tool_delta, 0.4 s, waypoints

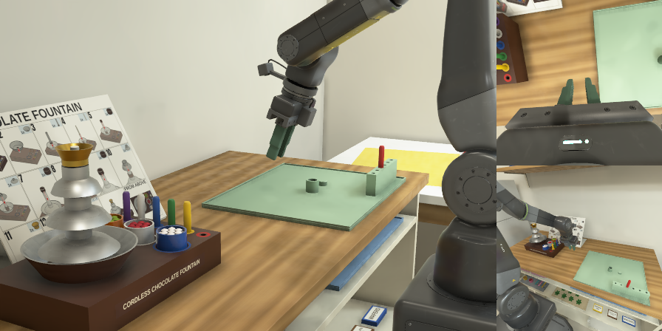R 58 287 1311, -31 94 15, 49 2 87, 22. Base. Camera 1296, 0 23 97, 100 0 0

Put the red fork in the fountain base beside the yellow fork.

R469643484499500499500
